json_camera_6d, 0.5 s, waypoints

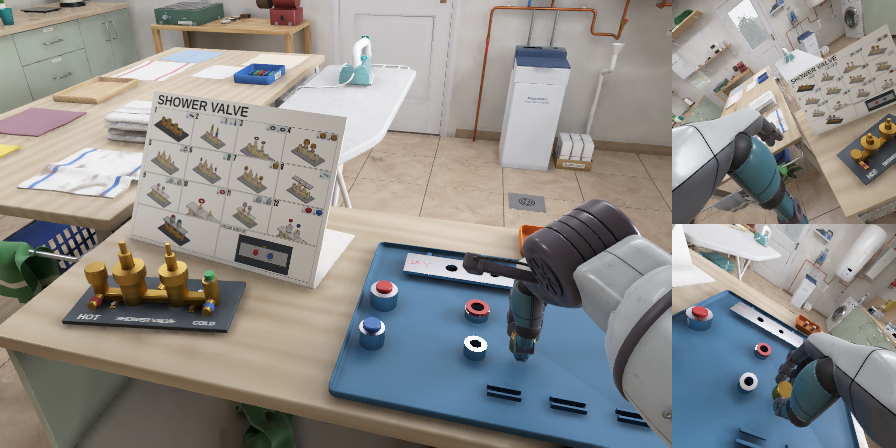R 261 159 697, 1 86 51, 36 -48 80, 21, tips 21 37 152, 34 78 154, 8 79 154. L -560 -127 677, 1 86 51, -22 50 -84, 119, tips 21 14 152, 30 -130 154, 6 -130 154. Camera 547, -1 -86 -51
{"right": {"position": [0.261, 0.159, 0.697], "rotation": [-0.934, -0.178, 0.311, 0.358, -0.480, 0.801], "gripper": 0.021, "thumb": [0.021, 0.037, 0.152], "index": [0.034, 0.078, 0.154], "middle": [0.008, 0.079, 0.154]}, "left": {"position": [-0.560, -0.127, 0.677], "rotation": [0.976, 0.104, -0.192, -0.218, 0.502, -0.837], "gripper": 0.119, "thumb": [0.021, 0.014, 0.152], "index": [0.030, -0.130, 0.154], "middle": [0.006, -0.130, 0.154]}}

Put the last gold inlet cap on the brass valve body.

{"right": {"position": [0.246, 0.136, 0.689], "rotation": [-0.934, -0.177, 0.311, 0.358, -0.480, 0.801], "gripper": 0.007, "thumb": [0.024, 0.063, 0.144], "index": [0.032, 0.065, 0.150], "middle": [0.008, 0.066, 0.149]}, "left": {"position": [-0.560, -0.127, 0.677], "rotation": [0.976, 0.104, -0.192, -0.218, 0.503, -0.837], "gripper": 0.119, "thumb": [0.021, 0.014, 0.152], "index": [0.030, -0.130, 0.154], "middle": [0.006, -0.130, 0.154]}}
